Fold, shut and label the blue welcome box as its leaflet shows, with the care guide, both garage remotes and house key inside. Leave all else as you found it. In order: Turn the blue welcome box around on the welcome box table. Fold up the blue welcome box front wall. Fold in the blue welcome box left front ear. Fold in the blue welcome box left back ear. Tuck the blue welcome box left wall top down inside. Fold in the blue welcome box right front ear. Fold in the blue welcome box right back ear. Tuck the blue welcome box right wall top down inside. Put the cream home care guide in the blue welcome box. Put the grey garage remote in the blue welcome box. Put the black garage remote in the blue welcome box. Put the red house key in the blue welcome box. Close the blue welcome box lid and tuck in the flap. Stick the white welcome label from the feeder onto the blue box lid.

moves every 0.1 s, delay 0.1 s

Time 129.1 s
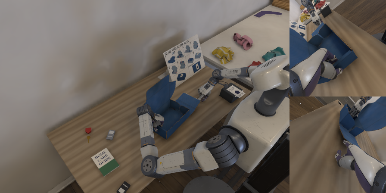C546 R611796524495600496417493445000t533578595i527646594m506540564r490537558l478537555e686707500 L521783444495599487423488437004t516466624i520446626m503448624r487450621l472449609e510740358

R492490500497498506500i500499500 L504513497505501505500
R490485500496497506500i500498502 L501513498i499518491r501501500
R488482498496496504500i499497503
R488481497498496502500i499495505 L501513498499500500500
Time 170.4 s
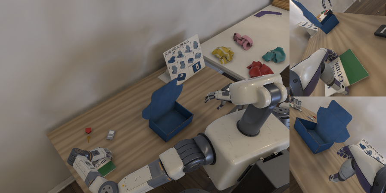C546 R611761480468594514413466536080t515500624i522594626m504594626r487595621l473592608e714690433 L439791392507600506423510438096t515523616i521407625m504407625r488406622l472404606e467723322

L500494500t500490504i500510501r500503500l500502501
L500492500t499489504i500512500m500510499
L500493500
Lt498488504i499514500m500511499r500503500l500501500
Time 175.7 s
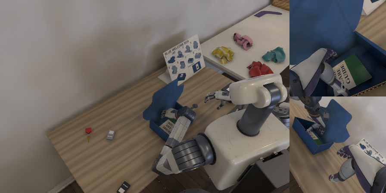C546 R611761480468594514413466536080t515500624i522594626m504594626r487595621l473592608e714690433 L544775462496600506566507425096t516528614i521392622m504389623r488390619l473397602e522760374

L485463479499498500500t499500500i500496498l499492495
L470481468499496500500t500496502
L461494461499495499500t501494504
L459499460499495499500t497492505e473503464
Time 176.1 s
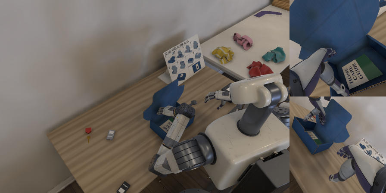C546 R611761480468594513413465536080t515500624i522594626m504594626r487595621l473592608e714690433 L533765450496600505569506428096t515525616i521388620m504387622r487386618l472389598e516760368

L459500461499495500500t500494504e472500462
L459500461499495500500t502497502e474498459
L459500460499494499500t502499500e476495456
L459500460498494499500e477492454
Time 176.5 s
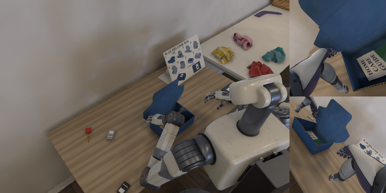C546 R611761480468594514413465536080t515500624i522594626m504594626r487595621l473592608e714690432 L516765433497600504575505434096t516519619i521388620m504387622r487386618l471389598e505760350

L457501463499494500500e478489455
L455502467499494500500e479487456
L451503474499492499500e481486463
L448503484499490499500e485486474
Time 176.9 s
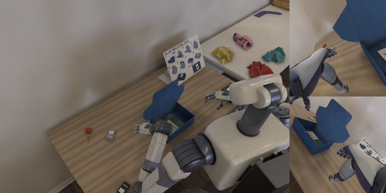C546 R611761480468594514413465536080t515500624i522594626m504594626r487595621l473592608e714690432 L497765419498600502581503441096t515519619i521388620m504387622r487386618l471389598e496755332

L445505496499489500500e488489489
L445506506499488500500e489493503
L446507517500488500500
L449508525500487500500
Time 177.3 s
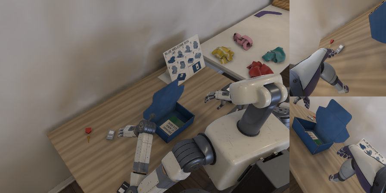C546 R611761480468594514413466536080t515500624i522594626m504594626r487595621l473592608e714690433 L474768421499600501589501455096t515519619i521388620m504387622r487386618l471389598e491751332

L451508529500487501500
L452508531500488501500
L454509531500488501500
L455511530500488501500
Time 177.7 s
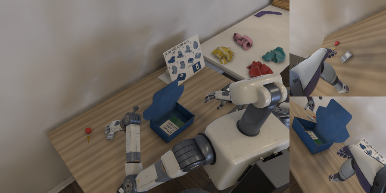C546 R611761480468594514413466536080t515500624i522594626m504594626r487595621l473592608e714690433 L454771433499600500596501472096t515519619i521388620m504387622r487386618l471389598e489751347

L466521523500491501500
L478529516500494501500
L490522507
hold
